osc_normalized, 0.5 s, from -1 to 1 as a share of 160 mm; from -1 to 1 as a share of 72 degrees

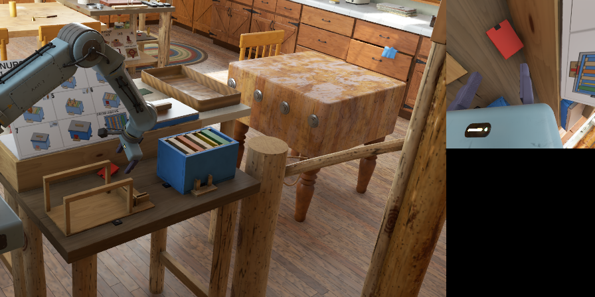R 604 149 93, -9 54 -84, 12 84 52, 71. Base. Camera -177 -1152 852, 63 65 -43, 75 -65 10

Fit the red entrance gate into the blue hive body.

[0.040, -0.035, -0.073, 0.004, 0.261, -0.401, -0.98, 0.000, 0.000, 0.000]
